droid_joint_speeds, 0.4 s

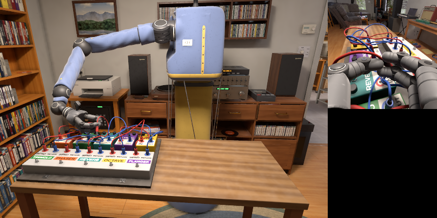R joints 55 77 -89 86 -10 59 139, 684 -491 134, 25 93 -26, 97 -26 0, 0, tips 0 -9 158, 15 9 161, -15 0 157. Torso joints 815. Base. Camera 1542 -35 537, -94 -13 -33, -13 99 -1

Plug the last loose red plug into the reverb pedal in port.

[-0.05, -0.04, 0.01, -0.05, 0.04, 0.01, -0.01, 1.00, 0.000, -0.007, 0.005, 0.000, 0.007, 0.005, 0.000, 0.005, 0.006, 0.000, 0.000, 0.000, 0.000]
